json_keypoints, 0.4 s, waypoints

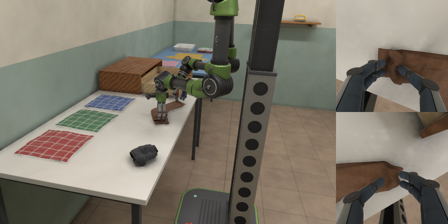R 321 -355 39, 0 0 -100, -56 -83 0, 32, tips 0 -25 146, 12 24 146, -12 24 147. L 372 -33 40, 1 0 -100, 39 -92 0, 26, tips 0 22 146, 12 -21 147, -12 -21 146. Base. Camera 30 1386 642, 19 -91 -37, -98 -22 3
{"right": {"points": [320.5, -355.1, 158.8, 334.9, -333.2, 38.9, 306.2, -376.1, 38.7], "thumb": [0.0, -24.9, 145.5], "index": [11.5, 23.8, 146.3], "middle": [-11.5, 24.0, 146.6]}, "left": {"points": [371.1, -33.1, 159.6, 381.1, -54.6, 39.7, 362.9, -11.9, 39.5], "thumb": [0.0, 22.4, 145.6], "index": [11.5, -21.1, 146.9], "middle": [-11.5, -21.2, 146.3]}, "base": [0.0, 0.0, 0.000]}

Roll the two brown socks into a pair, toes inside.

{"right": {"points": [315.7, -358.3, 183.0, 330.6, -335.9, 63.1, 301.0, -380.0, 62.9], "thumb": [0.0, -26.1, 145.6], "index": [11.5, 24.6, 146.3], "middle": [-11.5, 24.8, 146.6]}, "left": {"points": [369.6, -29.0, 188.0, 381.1, -53.9, 68.1, 360.0, -4.4, 67.9], "thumb": [0.0, 26.1, 145.6], "index": [11.5, -24.9, 146.9], "middle": [-11.5, -24.9, 146.4]}, "base": [0.0, 0.2, 0.000]}
